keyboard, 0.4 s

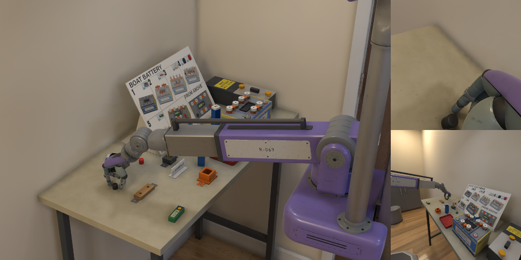R -272 1226 1729, 0 100 0, -90 0 44, 12, tips 15 26 122, 15 69 123, 6 36 87, -9 31 78, -19 32 70. Base. Camera 1245, 0 50 86, 100 0 0

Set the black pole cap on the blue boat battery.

> f1 x5 thumb 0 4 0 index 1 -3 0
